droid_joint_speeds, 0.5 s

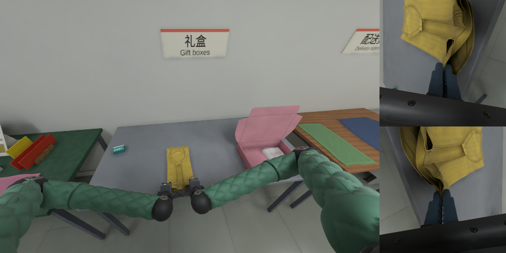R joints 59 39 -111 133 -3 -86 14, 509 -46 99, 71 13 -69, 69 5 72, 4. L joints 53 42 -106 135 -5 -90 14, 501 80 99, 72 -4 -69, -69 -4 -72, 3. Torso joints 847. Base. Camera 148 -7 818, 78 -6 -62, -8 -100 0

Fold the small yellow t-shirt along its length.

[0.14, 0.04, 0.14, 0.02, 0.48, 0.10, -0.10, 0.96, 0.14, 0.04, 0.15, 0.03, 0.51, 0.09, -0.10, 0.96, 0.002, 0.000, 0.000, 0.000]
